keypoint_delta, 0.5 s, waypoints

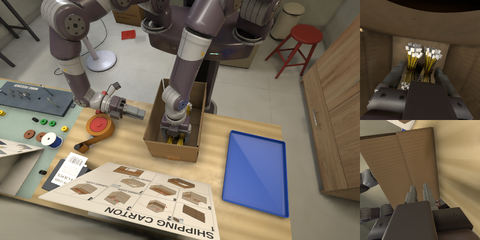R -166 583 346, 93 33 -17, -32 94 9, 20. L -23 611 259, -3 99 -14, -98 0 20, 80. Base. Camera 680, -1 88 48, 100 1 0

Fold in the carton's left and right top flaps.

R500500500 L500432500 B500500500
